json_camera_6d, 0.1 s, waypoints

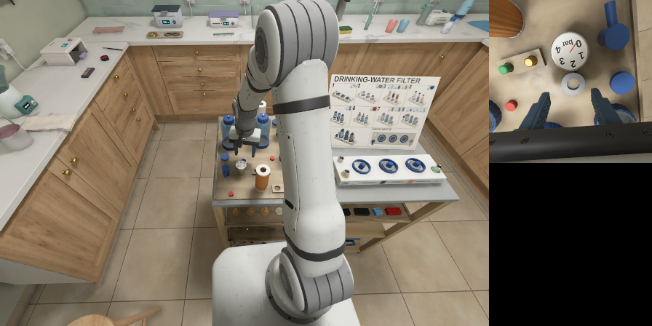R 2 -41 834, 0 61 79, -99 -13 10, 58. Base. Camera 702, 0 -61 -80
{"arm": {"position": [0.002, -0.041, 0.834], "rotation": [-0.161, 0.783, -0.601, -0.987, -0.129, 0.096], "gripper": 0.058}, "base": [0.000, 0.000, 0.000]}

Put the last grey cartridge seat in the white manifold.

{"arm": {"position": [-0.004, -0.037, 0.840], "rotation": [-0.161, 0.784, -0.599, -0.987, -0.127, 0.099], "gripper": 0.058}, "base": [0.000, 0.000, -0.001]}
